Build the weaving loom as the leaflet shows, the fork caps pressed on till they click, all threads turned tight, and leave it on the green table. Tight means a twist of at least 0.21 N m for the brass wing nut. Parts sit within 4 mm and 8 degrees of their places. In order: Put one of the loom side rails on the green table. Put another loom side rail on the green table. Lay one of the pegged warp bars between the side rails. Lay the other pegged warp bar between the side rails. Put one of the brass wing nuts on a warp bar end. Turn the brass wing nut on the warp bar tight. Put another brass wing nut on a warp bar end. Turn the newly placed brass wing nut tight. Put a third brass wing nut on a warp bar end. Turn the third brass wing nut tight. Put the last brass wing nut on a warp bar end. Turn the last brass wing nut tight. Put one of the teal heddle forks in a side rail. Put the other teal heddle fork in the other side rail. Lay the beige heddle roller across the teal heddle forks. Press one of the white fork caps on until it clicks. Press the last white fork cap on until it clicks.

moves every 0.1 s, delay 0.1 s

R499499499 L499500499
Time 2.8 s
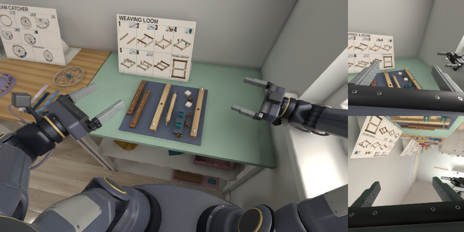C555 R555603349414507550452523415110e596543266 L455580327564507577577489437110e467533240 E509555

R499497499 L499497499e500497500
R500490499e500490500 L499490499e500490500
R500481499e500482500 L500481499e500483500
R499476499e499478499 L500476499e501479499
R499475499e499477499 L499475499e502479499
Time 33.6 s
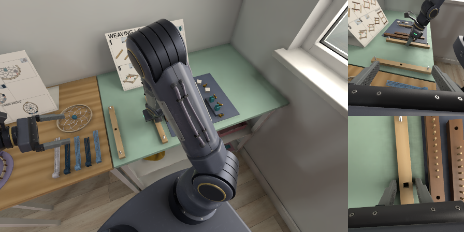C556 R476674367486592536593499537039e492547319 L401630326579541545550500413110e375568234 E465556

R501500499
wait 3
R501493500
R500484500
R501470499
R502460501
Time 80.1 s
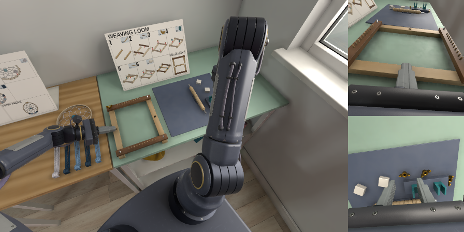C556 R556661399500600500531500405044e538554341 L429669348583542538542500409000e373597264 E465556

R499524501
R499520500
R499514499
R499507499
hold
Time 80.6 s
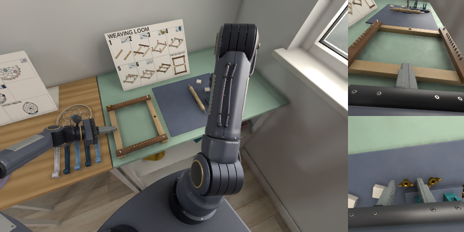C556 R555673400501600500532500405044e538560346 L429669348583542538542500409000e373597264 E465556

hold
R500499499500500500460
R500499499500500500460
R499499499500500500460
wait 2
R500500500500500500467
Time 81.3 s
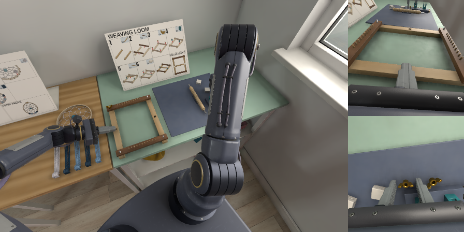C556 R555673400500600500532500405033e538560346 L429669348583542538542500409000e373597264 E465556

hold
hold
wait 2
R500493499
R500484499
R499470500
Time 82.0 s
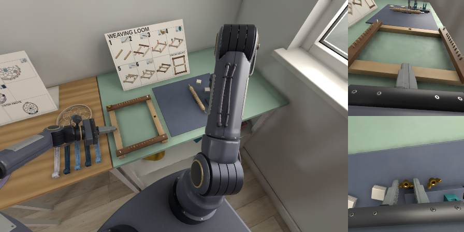C556 R556671400500600500532500405029e538558345 L429669348583542538542500409000e373597264 E465556

R496461498500498500500
R488462488500490500500
R477470478499482500500
R468482470499475500500
R463494465500471500500
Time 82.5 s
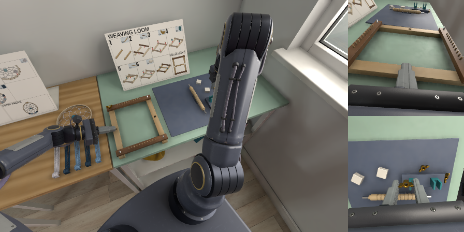C556 R551655395500600501545501411029e537548335 L429669348583542538542500409000e373597264 E465556

R461499463500469500500
R460499464499469500500
R462500465499470500500
R462500464500470500500
R462500464500470500500
